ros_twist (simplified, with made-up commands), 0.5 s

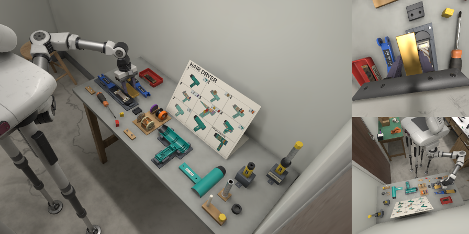R 673 -135 66, -7 -21 -98, -94 33 -1, 44. Base. Camera -141 -793 1021, 60 27 -75, 48 -87 7

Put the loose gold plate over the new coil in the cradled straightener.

twist: {linear: {x: -0.039, y: 0.052, z: -0.024}, angular: {x: -0.01, y: 0.01, z: 0.05}}
gripper: {position: 0.039}
cmd_vel: {linear: {x: 0.000, y: 0.000}, angular: {z: 0.000}}
